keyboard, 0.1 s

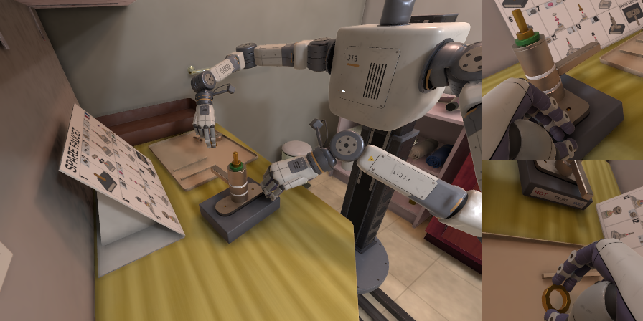R -134 385 744, -1 100 1, 4 1 -100, 28, tips 15 25 124, 23 68 125, 6 69 125, -10 43 56, -22 42 51. L 61 402 485, -35 89 30, 92 26 30, 5, tips 15 -37 124, 21 -57 125, 4 -57 126, -13 -58 121, -28 -59 109. Base. Camera 1314, -3 54 84, 100 6 0

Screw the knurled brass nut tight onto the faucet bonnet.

R> d7 r12 s20 q4 x15
